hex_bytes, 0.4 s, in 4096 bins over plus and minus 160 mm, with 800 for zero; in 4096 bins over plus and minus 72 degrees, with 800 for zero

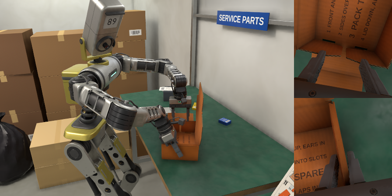R 123 632 919, 47 87 -18, -14 -13 -98, 17. L 156 585 1160, 3 100 -2, -99 3 14, 63. Base. Camera 1469, -1 37 93, 100 4 0

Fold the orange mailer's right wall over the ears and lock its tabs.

7907EF8BB800800800E2B8008008008008008006C8800800800
